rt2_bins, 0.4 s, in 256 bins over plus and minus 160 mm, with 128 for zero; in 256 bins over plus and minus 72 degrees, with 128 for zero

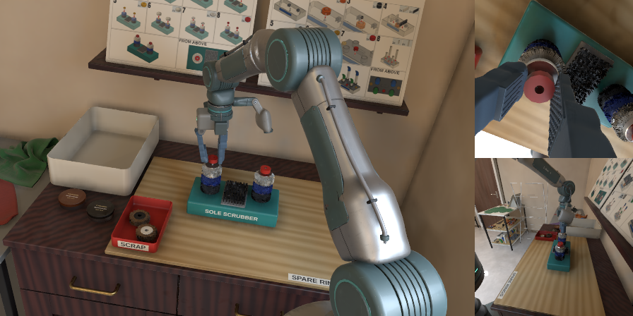R 642 264 179, 1 -5 -100, 16 -99 5, 27. Camera -409 270 855, 84 -5 -54, 1 -99 11

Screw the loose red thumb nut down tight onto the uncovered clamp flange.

0 128 128 125 128 128 128 254
